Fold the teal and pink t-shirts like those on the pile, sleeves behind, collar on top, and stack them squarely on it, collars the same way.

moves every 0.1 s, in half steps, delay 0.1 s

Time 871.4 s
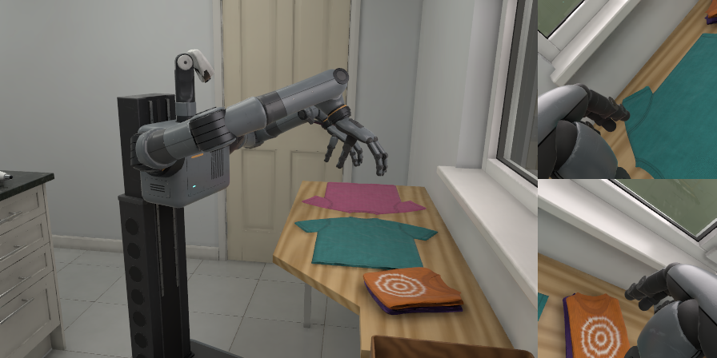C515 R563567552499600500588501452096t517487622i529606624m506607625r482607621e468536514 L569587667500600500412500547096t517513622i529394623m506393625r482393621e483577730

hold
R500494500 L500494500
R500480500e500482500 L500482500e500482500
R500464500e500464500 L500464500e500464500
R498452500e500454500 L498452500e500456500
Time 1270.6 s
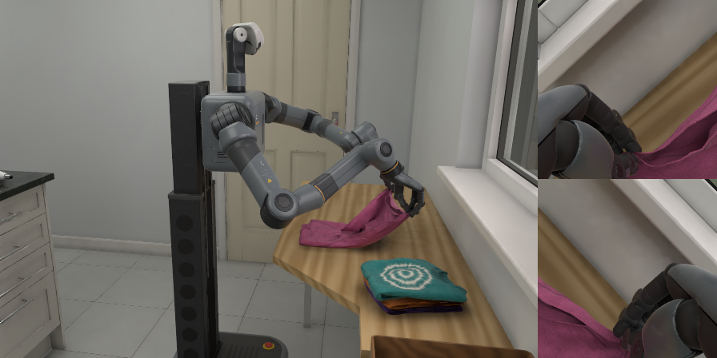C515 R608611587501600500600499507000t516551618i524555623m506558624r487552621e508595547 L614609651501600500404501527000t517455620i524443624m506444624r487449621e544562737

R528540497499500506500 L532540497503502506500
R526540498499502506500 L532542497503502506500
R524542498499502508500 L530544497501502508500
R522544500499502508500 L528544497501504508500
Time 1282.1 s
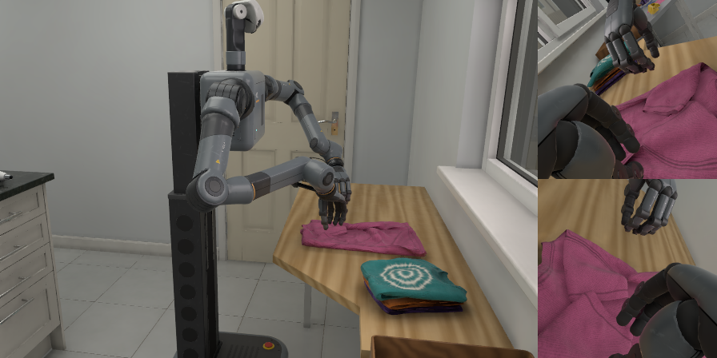C515 R550627604502600503556497582029t516524624i526569625m506570625r485570621e461581536 L566625657504597476483525595007t518462621i525439624m506437624r486437621e525534756

R511516541494512503500 L503516471493496497500t499501501i500503500m500503500r500503500
R508518537496512503500 L501518473494496499500t500498500i500503500m500502500
R508518535496510503500 L502520477494498499500t499508503i500497501m500499501r500502500
R509518531496508503500 L502518479494498499500t500503501i500499500m500499500r500502500
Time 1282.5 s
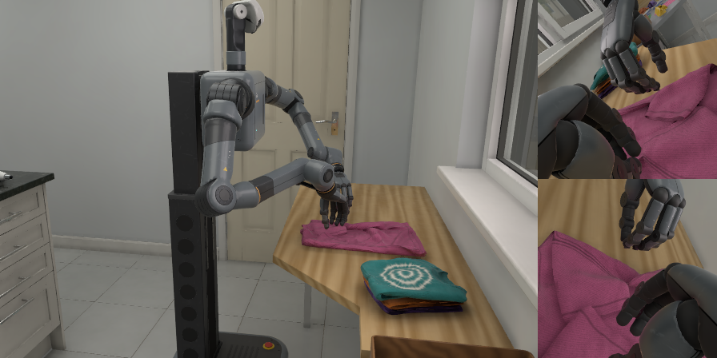C515 R552630613499600499564501577029t516524624i526569625m506570625r485570621e465587545 L567628651506596472481529594003t517461622i524442624m506440624r486440621e525543754

R508518525496508503500 L503516481496498499500t501494498i500504499m500503499
R506516521496508503500 L502514486496498499500t500500501i500500501m500502501
R503512518498506502500 L500512490496498499500t500496499i500501500m500501500
R502506510 L501506494t501486494i499507497m500504498
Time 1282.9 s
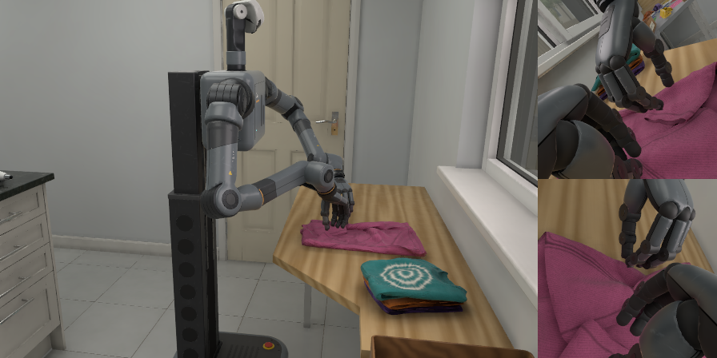C515 R554634619497600496569505573029t516524624i526569625m506570625r485570621e468591551 L567632646507594468480533592000t518459622i524444624m506441624r486442621e525550751

Lt500499500i500501500m500501500
Lt501492497i500506498m500504499
Lt500500501i500502500m500500501
Lt500507502i500498501m500500501
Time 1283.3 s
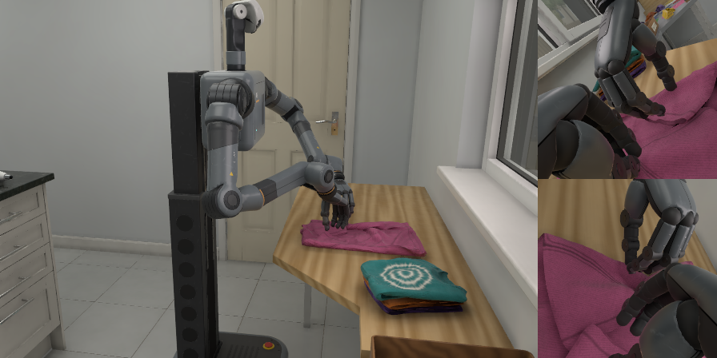C515 R554635620496600496569506572029t516524624i526569625m506570625r485570621e468592552 L567633646507594467480534592000t517456621i524445624m506444624r486442621e525551751

L498500500i500498501
R500502500 L498502500
R498506502 L498506498
R498512502 L497512496
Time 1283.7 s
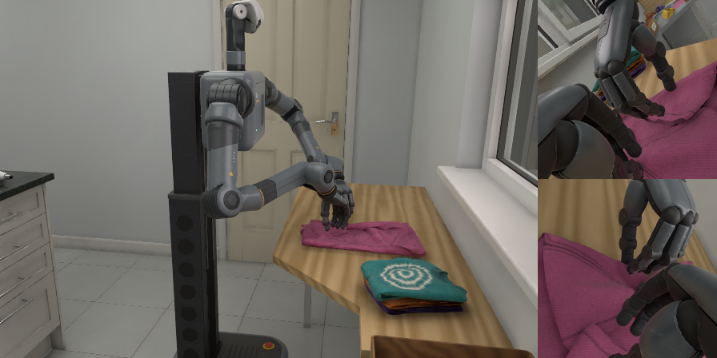C515 R554635620496600496569506572029t516524624i526569625m506570625r485570621e468592552 L567633646507594467480534592003t517463623i524443625m506443625r486442621e524551751

R498514502 L497516496
R499516504 L498518498
R499516504 L498518498
R499514504 L497516496
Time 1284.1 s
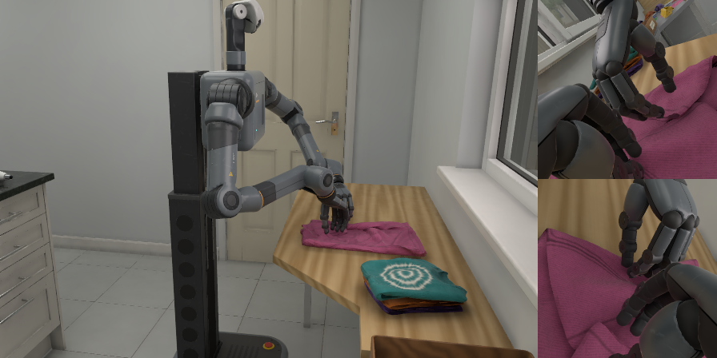C515 R553639621496600496569506572029t516524624i526569625m506570625r485570621e468592553 L567637645507594467480534592003t517463623i524443625m506443625r486442621e524554750

R500512502 L497514496
R500508500 L500510498
hold
hold
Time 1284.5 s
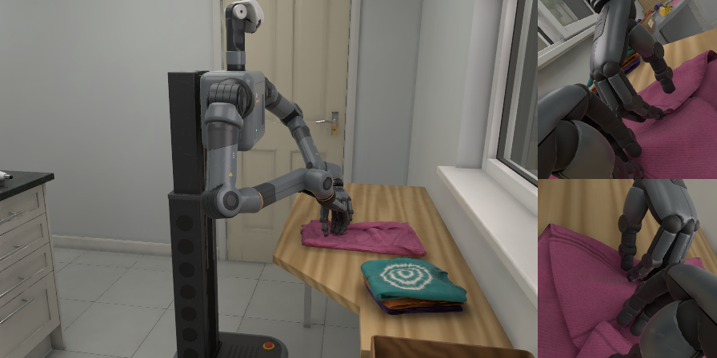C515 R553641621496600496569506572029t516524624i526569625m506570625r485570621e468592554 L566640644507594467480534592003t517463623i524443625m506443625r486442621e524556749

R500500500
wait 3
L500502500
L500504498
L500504498
L500504498
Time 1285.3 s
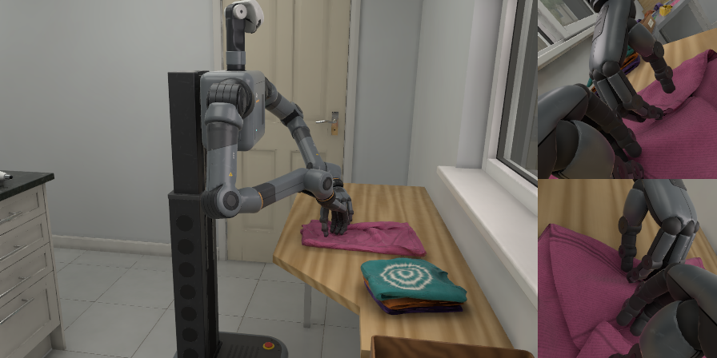C515 R553641621496600496569506572029t516524624i526569625m506570625r485570621e468592554 L566640644507594467480534592003t517463623i524443625m506443625r486442621e524556749

L500504498
L500504500
L500504500
L502504498
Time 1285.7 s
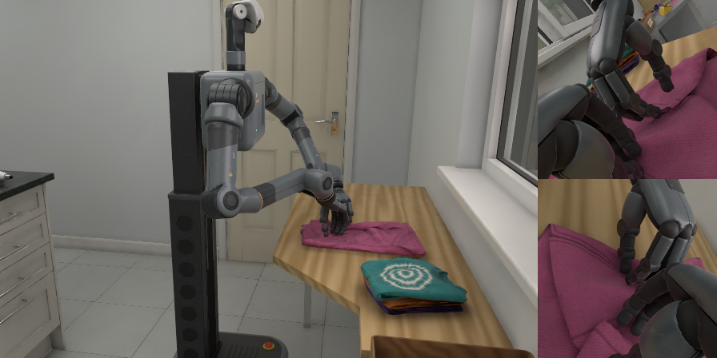C515 R553641621496600496569506572029t516524624i526569625m506570625r485570621e468592554 L566641644507594467480534592003t517463623i524443625m506443625r486442621e525557748

L500506498
L500504498
hold
hold
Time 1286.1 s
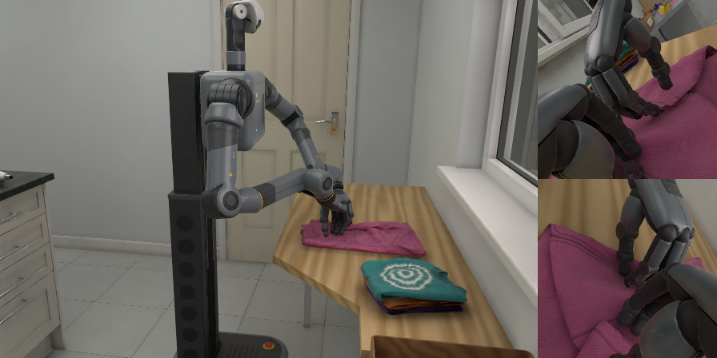C515 R553641621496600496569506572029t516524624i526569625m506570625r485570621e468592554 L567642644507594467480534592003t517463623i524443625m506443625r486442621e525557748

L500502500
hold
R500502500 L500502498
L500502498
R500502500 L500504498
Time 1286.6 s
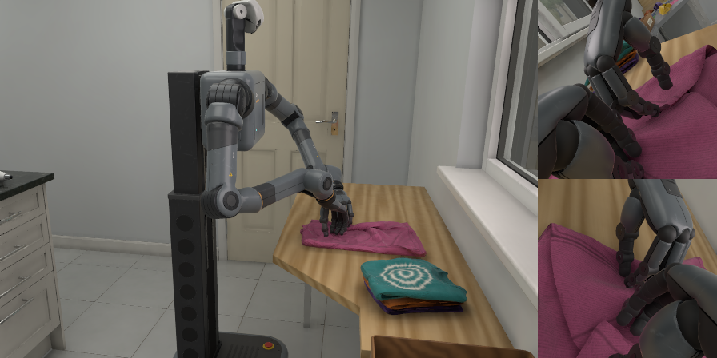C515 R553641621496600496569506572029t516524624i526569625m506570625r485570621e468592554 L567642643507594467480534592003t517463623i524443625m506443625r486442621e525558747

R500502500
R500502500
R500502500 L500504500
R500502500 Lt499501501
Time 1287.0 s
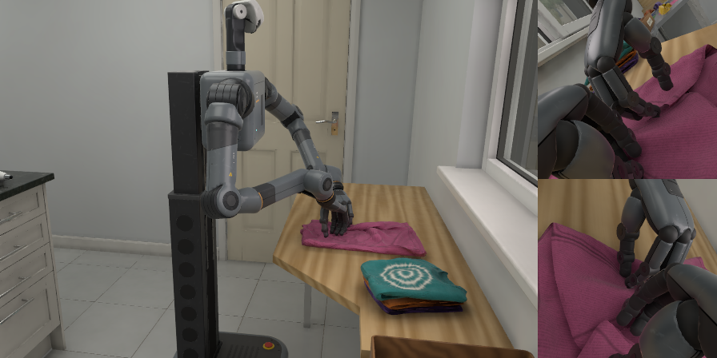C515 R553642621496600496569506572029t516524624i526569625m506570625r485570621e468592554 L567643643507594467480534592003t517463623i524443625m506443625r486442621e525558747

R500502500 L500504500
R500502500
L500506500
hold
Lt500503501
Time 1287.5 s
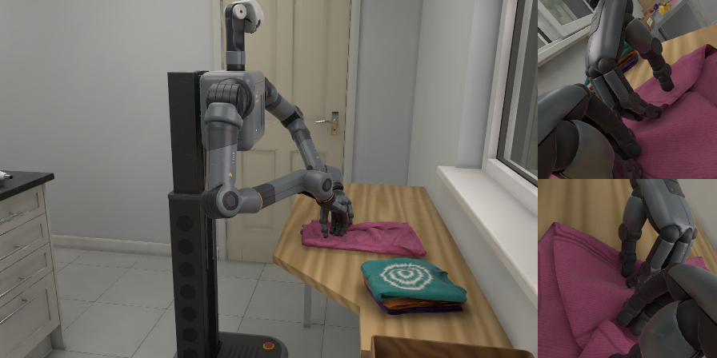C515 R553642621496600496569506572029t516524624i526569625m506570625r485570621e467592554 L567643643507594467480534592002t517462624i524443625m506443625r486442621e525558747

Lt500504501
hold
hold
Lt500505501
hold
hold
Lt500505501
hold
Lt500505501
hold
Lt500506501
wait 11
Lt499506502
hold
hold
L500506502
hold
Lt500506501
hold
hold
hold
hold
hold
hold
hold
hold
hold
Lt499505501
hold
hold
hold
hold
hold
hold
hold
hold
hold
R500502500
hold
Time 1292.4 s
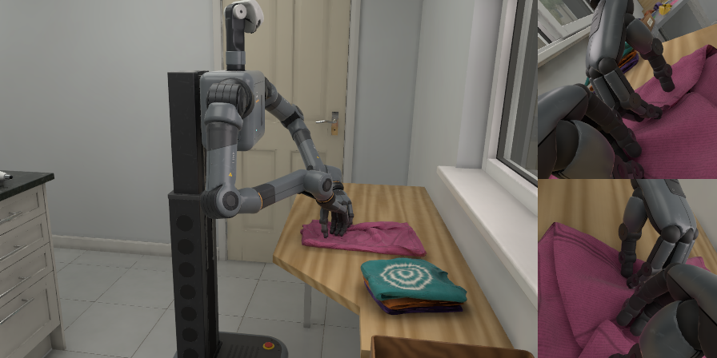C515 R553642621496600496569506572029t516524624i526569625m506570625r485570621e467592554 L567642643507594467480534592004t517464624i524443625m506443625r486442621e525558747

R500502500
R502502500
R502504500
hold
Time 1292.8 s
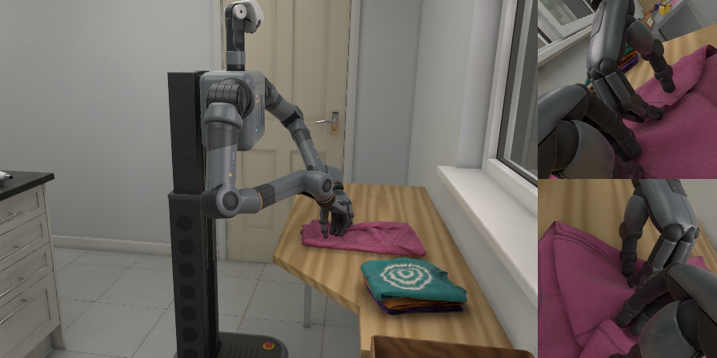C515 R553643621496600496569506572029t516524624i526569625m506570625r485570621e467592554 L567642643507594467480534592004t517464624i524443625m506443625r486442621e525558747

R500502500
hold
R500502500
R500502500
R500502500
R500502500
R500502500
R500502500
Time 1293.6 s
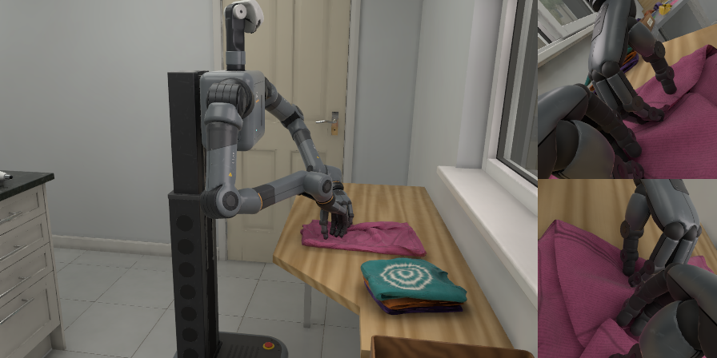C515 R553643621496600496569506572029t516524624i526569625m506570625r485570621e467592554 L567642643507594467480534592004t517464624i524443625m506443625r486442621e525558747

hold
hold
hold
Ri500501500
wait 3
R502502500
hold
L500508502
R500500500
L500506502
hold
hold
Lt499505502
hold
hold
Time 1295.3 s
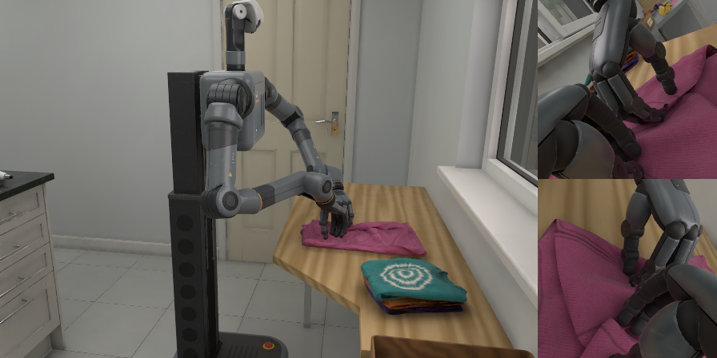C515 R553643621496600496569506572030t516524624i526570625m506570625r485570621e467592554 L567642643507594467480534592004t517464624i524443625m506443625r486442621e525558747

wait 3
Ri500500501 Lt499506500
hold
hold
L498506502
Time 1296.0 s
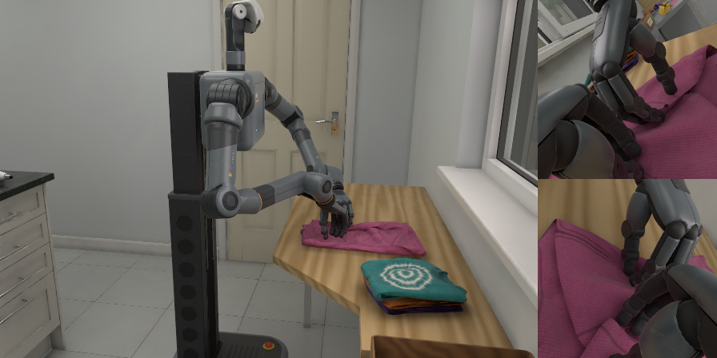C515 R553643621496600496569505572029t516524624i526570625m506570625r485570621e467592554 L567642643507594467480534592003t517463624i524443625m506443625r486442621e525558747

hold
Ri500500499 L500506502
hold
hold
hold
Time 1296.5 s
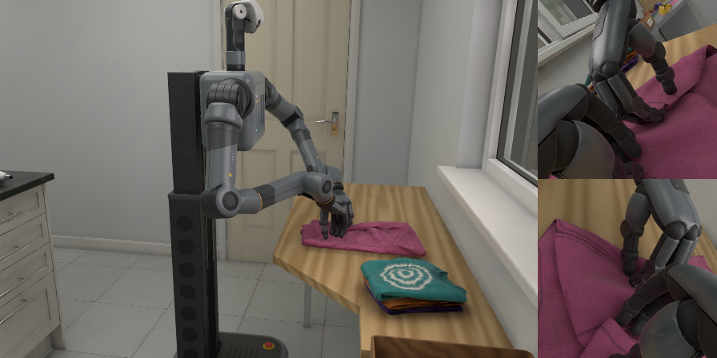C515 R553644621496600496569506572029t516524624i526570624m506570625r485570621e467592554 L567643643507594467480534592004t517464623i524443625m506443625r486442621e525558747

L500508502
hold
Ri500501500 Lt499505502
L500506502
hold
Lt500505501
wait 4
Ri500500501
Rt500501500m500499500r500499500
Rt501502500r500496500
R500500498t501512498i500495499m500496499r501494500
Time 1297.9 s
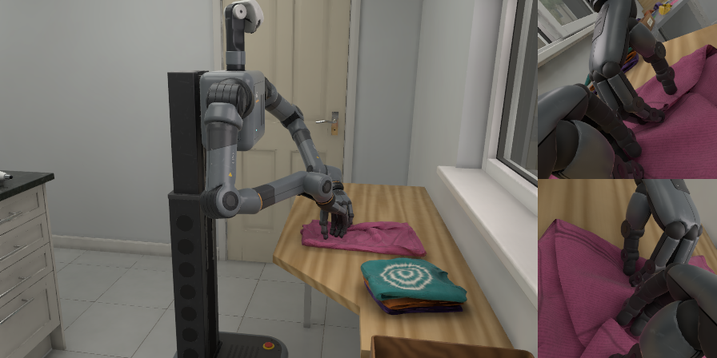C515 R553643621496600496569506572029t516524624i526570625m506569625r485570621e467592554 L567642643507594467480534592004t517464624i524443625m506443625r486442621e525558747

R497500496t502523493i499488496m500493498r501494500
Rt503533487i499481494m500490497 Lt499504501
R500500498t504531485i498481493m500489496r500497500
R499500496t503520490r500497500
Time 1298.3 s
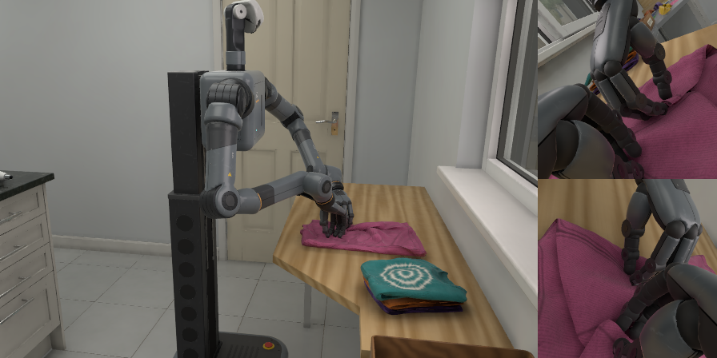C515 R553643621496600496569506572000t518544618i525559622m506563623r486564621e467592554 L567642643507594467480534592004t517464624i524443625m506443625r486442621e525558747

R497500496t504517491i499485494m500494498r500496500
R498500498t504516492m500494499
R498500498t504518490i499483493m500492498r500497500
R497500496t504519490i498482493r500497500
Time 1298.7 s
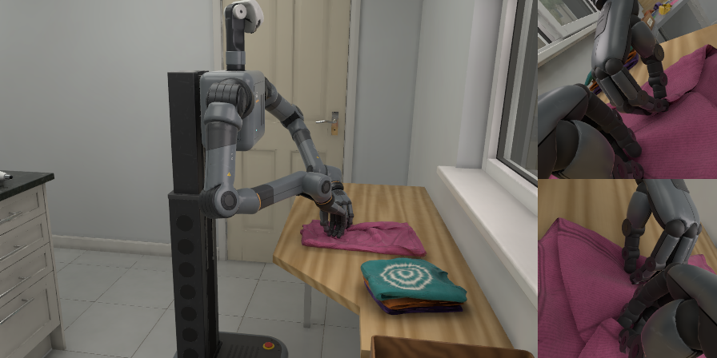C515 R552643620496600496569506572000t517549617i525560623m506559622r486560621e466592553 L567642643507594467480534592003t517463624i524443625m506443625r486442621e525558747

Rt504519489i498481493m500491497r500497500
R499500496t504520489
R497500496t504521488i498480492r500498500
Rm500491496r500498500
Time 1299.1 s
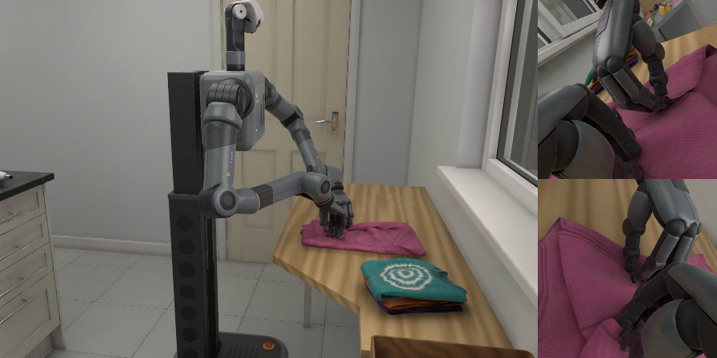C515 R552643620496600496569506572000t517549618i525559623m506557623r487557621e466592553 L567643643507594467480534592003t517463624i524443625m506443625r486442621e525558747

R500502498t505522487i498479491m500490496r500498500 Lt500505501
Rr500498499
Rt505523487
hold
Rm500490495r500499500
Ri498478490m500489495 Lt500504501
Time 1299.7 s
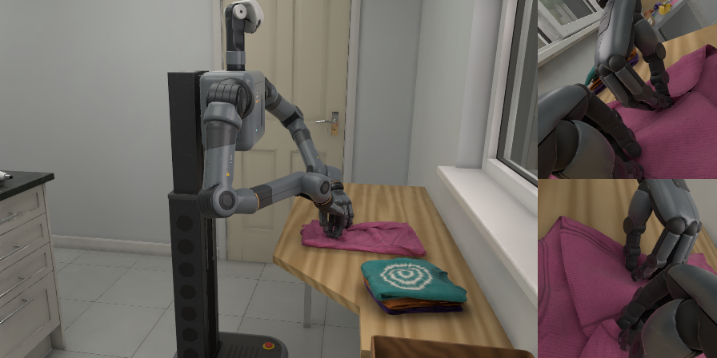C515 R551643619496600496569506572000t517550619i525558624m506557624r487553621e465592552 L567643643507594467480534592004t517463623i524443625m506443625r486442621e525558747

Rt505524486
Rr500499500
hold
Ri498478490r500499500
R500500500m500488494
Rr500499500
hold
R500496498500498500500t505525485
R500492498
R502490498i498478490 Lt499504501
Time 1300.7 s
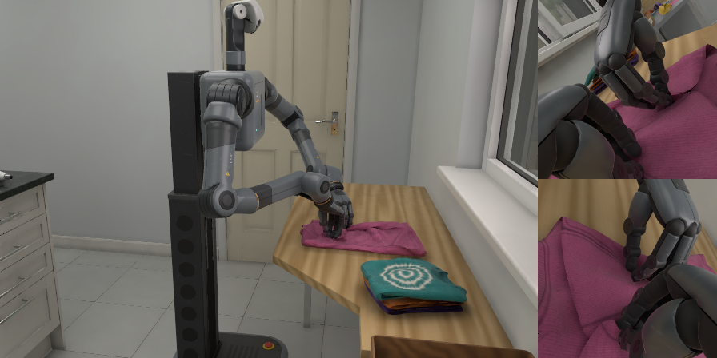C515 R551643619496600496569505572000t517550619i524558624m506557624r487552621e465591552 L567643643507594467480534592004t517463623i524443625m506443625r486442621e525558747

R502488498502500498500
R499488496
R499490496
R499490496500498500500
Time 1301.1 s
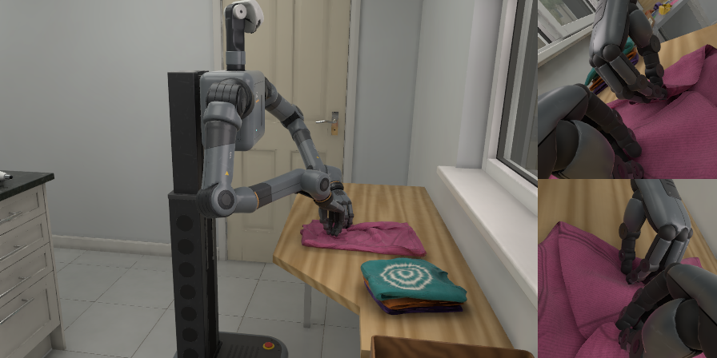C515 R551640619497600497569504572000t517550619i524558624m506557624r487552621e465591551 L567643643507594467480534592003t517463623i524443625m506443625r486442621e525558747

R499490496
R501490496502498500500
R501490496
R499490494502498500500 Lt500504501
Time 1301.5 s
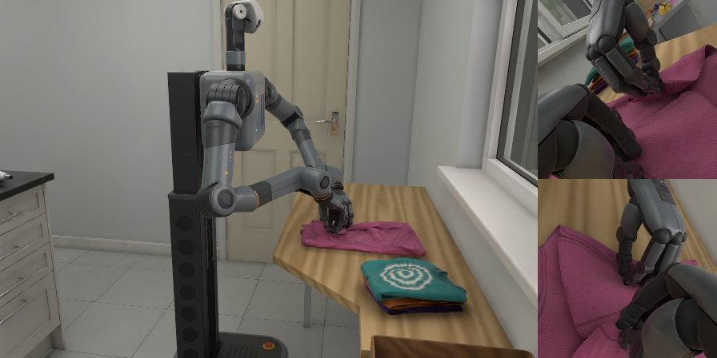C515 R551638618498600498568503573000t517550619i524558624m506557624r487552621e465590550 L567643643507594467480534592003t517463623i524443625m506443625r486442621e525558747

R499490494
R501490494
R501490494502498498500
R499490496
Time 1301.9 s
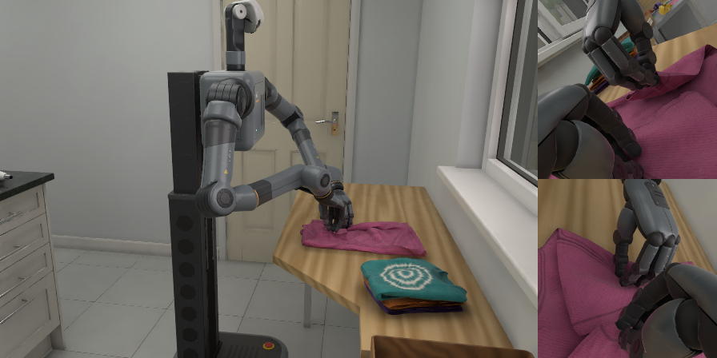C515 R551636617498600498567502574000t517550619i524558624m506557624r487552621e464589548 L567643643507594467480534592003t517463623i524443625m506443625r486442621e525558747

R499490496
R499492494502498500500
R499492492
R499492492502498498500
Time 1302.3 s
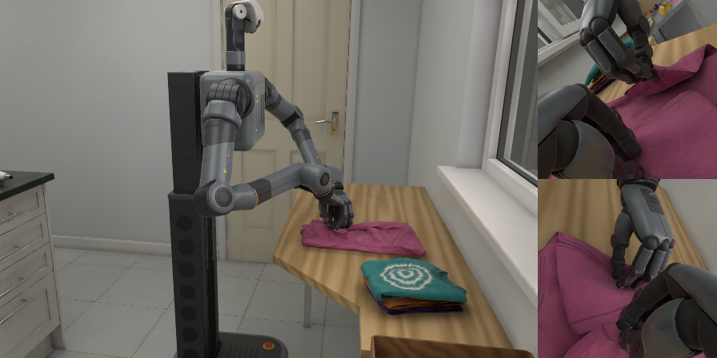C515 R551634615499600500566501575000t516550619i524557624m506557624r487552621e464588546 L567643643507594467480534592003t517463623i524443625m506443625r486442621e525558747

R501490494
R499490494502498500500
R499492492502496500500
R499492492
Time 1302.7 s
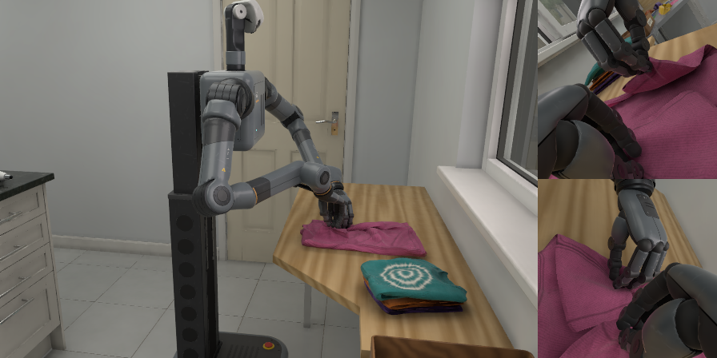C515 R550631614501600501565499576000t516550619i524557624m506557624r487552621e463587544 L567643643507594467480534592003t517463623i524443625m506443625r486442621e525558747

R501492492502498498500
R501492492502498498500
R499492492502496500500
R499492492502496500500
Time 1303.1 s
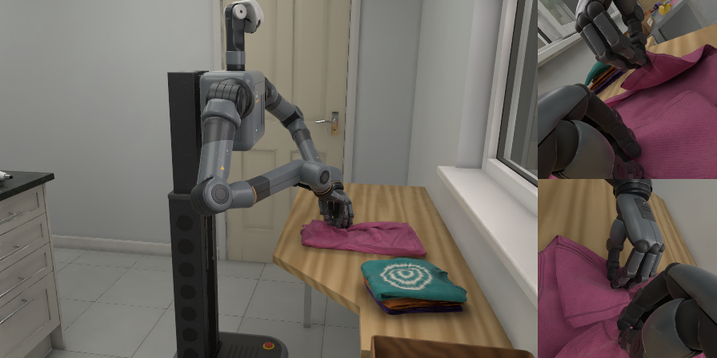C515 R550630612502600502563497578000t516550619i524557624m506557624r487552621e462586542 L567643643507594467480534592003t517463623i524443625m506443625r486442621e525558747

R501492492502498498500
R499494492502498498500
R498494490502496500500
R500492490502496500500
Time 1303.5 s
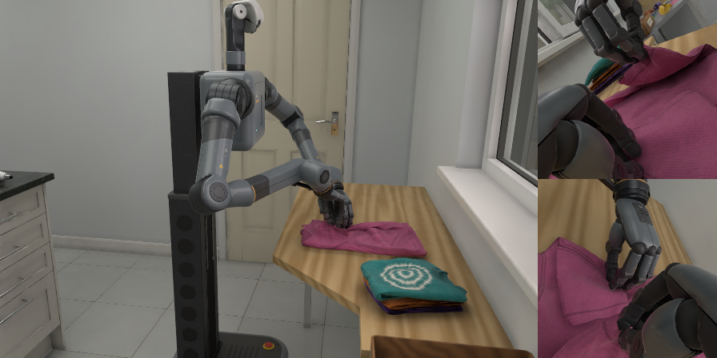C515 R550628611503600503561495579000t516550619i524557624m506557624r487552621e462584540 L567643643507594467480534592003t517463623i524443625m506443625r486442621e525558747

R500492490
R498494490502498498500
R499494492504496497500
R498494490
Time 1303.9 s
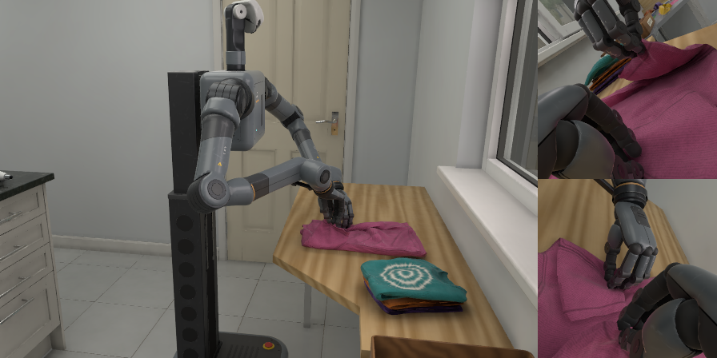C515 R550626609504600505559493580000t516550619i524557624m506557624r487552621e461582538 L567643643507594467480534592003t517463623i524443625m506443625r486442621e525558747

R498494490502496500500
R500494490
R501496492502498498500
hold
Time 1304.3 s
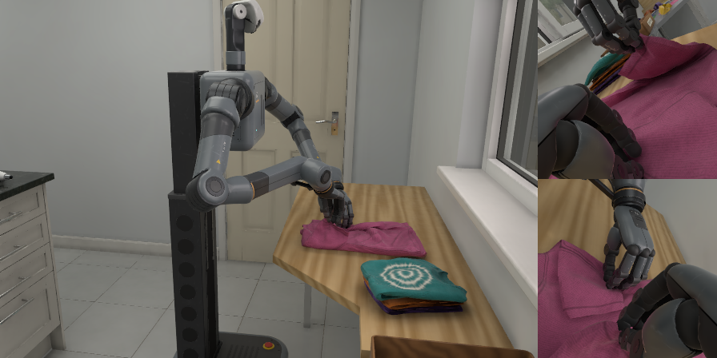C515 R550625606505600507557492582000t516550619i524557624m506557624r487552621e461580535 L567643643507594467480534592003t517463623i524443625m506443625r486442621e525558747

hold
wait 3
Lt499503501
R499498496500498500500
R500496490502496500500
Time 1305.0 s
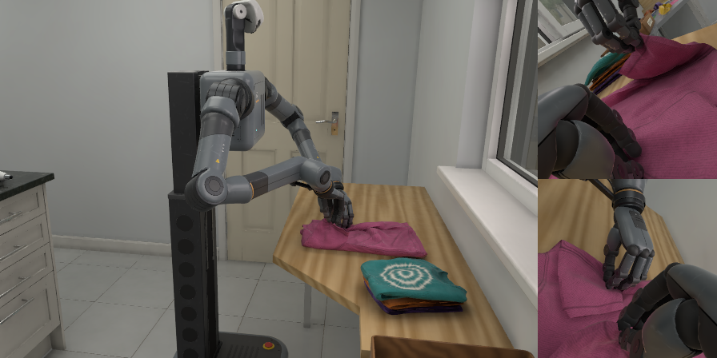C515 R549625606505600507557491582000t516550619i524557624m506557624r487552621e460579535 L567643643507594467480534592003t517463623i524443625m506443625r486442621e525558747

R500496488502496500500
R500496488502496500500 Lt499504501
R498496490502496500500
R498496490502496500500
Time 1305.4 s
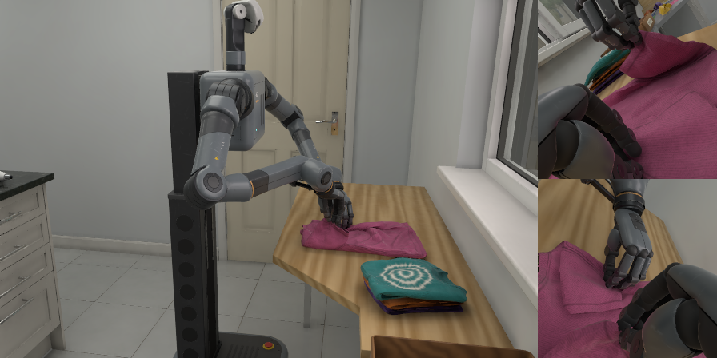C515 R549624604506599509554490583000t516550619i524557624m506557624r487552621e460577532 L567643643507594467480534592003t517463624i524443625m506443625r486442621e525558747

R500496490502496500500
R500496488502496500500
R500496488502496500500
R500496490504496497500
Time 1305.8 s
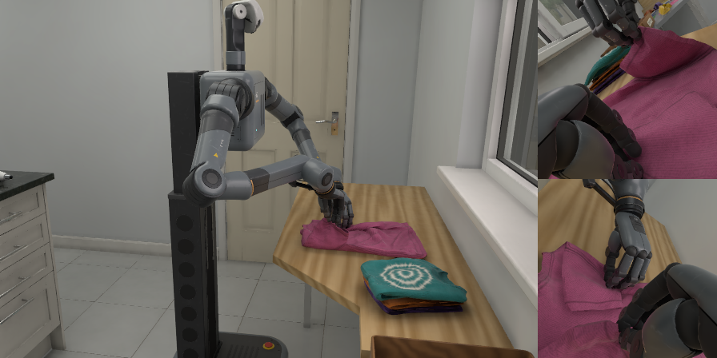C515 R549623602506599510551488585000t516550619i524557624m506557624r487552621e460574530 L567643643507594467480534592003t517463624i524443625m506443625r486442621e525558747

R500496490 Lt500505501
R500498488502496500500
R500496488502496500500
R500496488502496500500m500487494
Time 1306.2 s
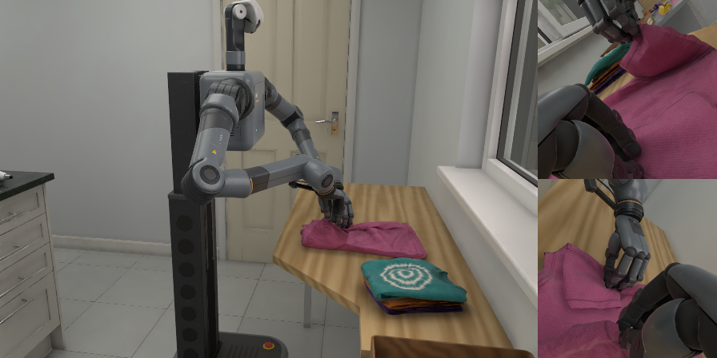C515 R549622599507599512549486586000t516551619i524557624m506557624r487552621e459572528 L567643643507594467480534592003t517463623i524443625m506443625r486442621e525558747

R500498490502496500500
R500498490504496499500
R500498488i498478490r500499500
R498500488502496500500
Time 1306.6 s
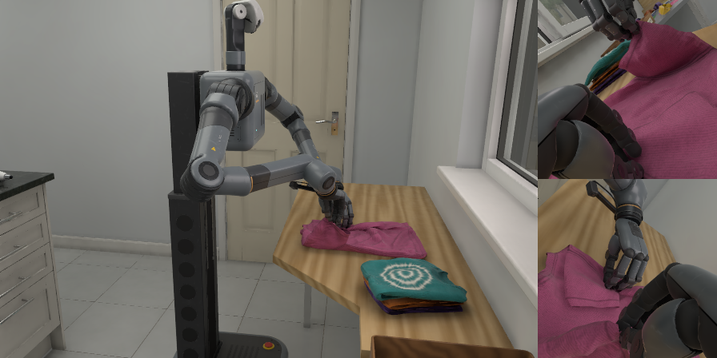C515 R549621597507599515546484587000t516551619i524557624m506557625r487552621e459569526 L567643643507594467480534592003t517463624i524443625m506443625r486442621e525558747

R500498488502496498500
R500498488502496498500t506524485
R500500488504496499500m500487493
R500500488
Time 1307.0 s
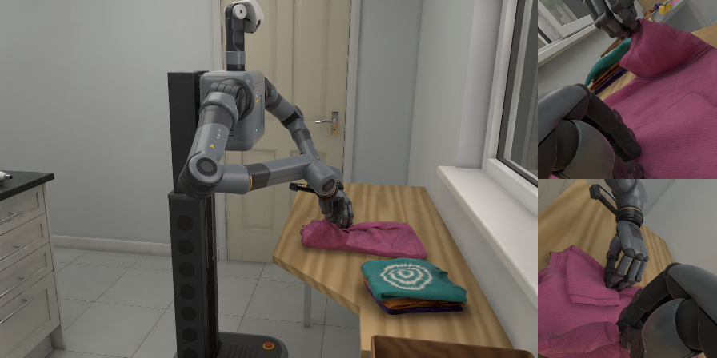C515 R548621594508598517543482588000t516551619i524556624m506557625r487551621e458567524 L567642643507594467480534592004t517463624i524443625m506443625r486442621e525558747

R500500488502498500500
R500500490502496498500
R500500488504496497500
R500500488504496499500
